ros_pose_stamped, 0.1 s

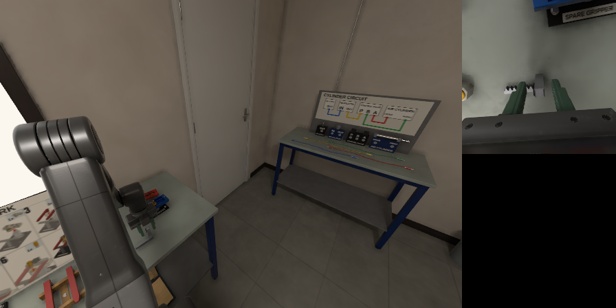R 502 -119 46, 0 0 -100, 0 -100 0, 40. Base. Camera -103 -64 713, 62 -61 -49, -70 -72 0
pose: {position: {x: 0.5017, y: -0.1194, z: 0.0455}, orientation: {x: 1.000, y: 0.000, z: 0.000, w: 0.001}}
gripper: {position: 0.0399}
base: {forward: 0.0000, left: 0.0000, turn_left: 0.000}

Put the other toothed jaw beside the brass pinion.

pose: {position: {x: 0.5015, y: -0.1195, z: 0.0458}, orientation: {x: 1.000, y: 0.000, z: 0.000, w: 0.001}}
gripper: {position: 0.0000}
base: {forward: 0.0000, left: -0.0001, turn_left: 0.000}
